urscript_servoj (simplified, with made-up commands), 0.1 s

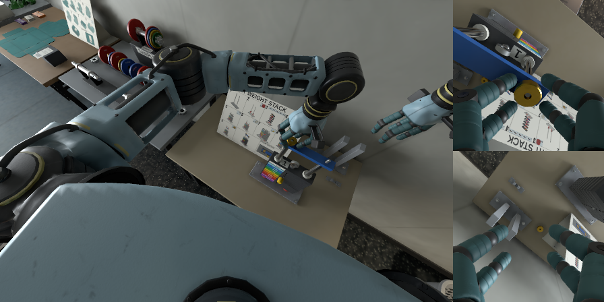R joints 75 58 -66 84 81 -101 -97, 524 -361 392, 0 0 -100, -51 86 0, 44, tips 18 -30 131, 19 30 131, -19 30 131, -19 -30 131. L joints 85 0 -85 82 84 -95 11, 414 -91 370, -1 1 -100, -32 95 1, 26, tips 19 21 131, 19 -21 131, -19 -21 131, -19 21 131. Torso joints 845. Base. Camera 113 19 784, 42 16 -90, 34 -94 0
right: servoj([1.3117, 1.0069, -1.1440, 1.4701, 1.4051, -1.7599, -1.6867])
right: rq_move(155)
right: set_thumb([0.018, -0.030, 0.131])
right: set_index([0.019, 0.030, 0.131])
right: set_middle([-0.019, 0.030, 0.131])
right: set_ring([-0.019, -0.030, 0.131])
left: servoj([1.4758, -0.0063, -1.4748, 1.4379, 1.4691, -1.6580, 0.1958])
left: rq_move(196)
left: set_thumb([0.019, 0.021, 0.131])
left: set_index([0.019, -0.021, 0.131])
left: set_middle([-0.019, -0.021, 0.131])
left: set_ring([-0.019, 0.021, 0.131])
set_torso([0.845])
set_base([0.000, 0.000, 0.0000])

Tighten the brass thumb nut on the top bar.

right: servoj([1.3164, 1.0063, -1.1423, 1.4696, 1.4066, -1.7657, -1.6867])
right: rq_move(154)
right: set_thumb([0.018, -0.030, 0.130])
left: servoj([1.4851, -0.0030, -1.4760, 1.4434, 1.4780, -1.6554, 0.8228])
left: rq_move(195)
left: set_thumb([0.018, 0.020, 0.131])
left: set_middle([-0.019, -0.022, 0.131])
set_torso([0.842])
set_base([0.000, 0.000, 0.0001])
